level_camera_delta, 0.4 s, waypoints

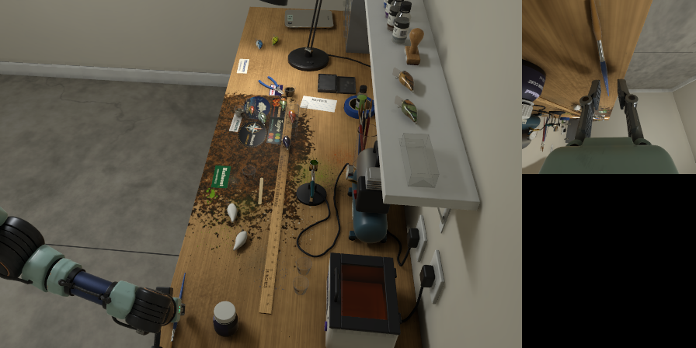R -215 1055 652, 3 85 53, -100 0 5, 28. Base. Camera 1088, 0 69 73, 100 1 0

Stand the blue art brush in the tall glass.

R503501452499499500500
